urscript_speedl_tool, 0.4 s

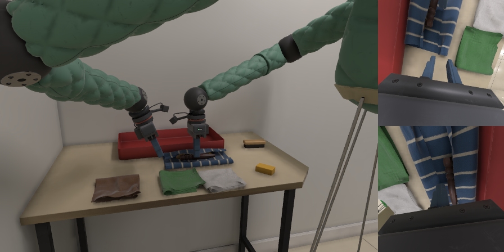R 29 382 940, 2 99 -10, -21 10 97, 0. L -107 351 882, 36 93 8, 25 -1 -97, 28. Base. Camera 417, 0 28 96, 100 0 0

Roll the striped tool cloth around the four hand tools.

speedl(in_tool([0.001, 0.009, 0.026, 0.00, 0.00, 0.00]), a=5) # right
rq_move(255) # right
speedl(in_tool([0.000, 0.000, 0.000, 0.00, 0.00, 0.00]), a=5) # left
rq_move(190) # left
set_base([0.000, 0.000, 0.000])
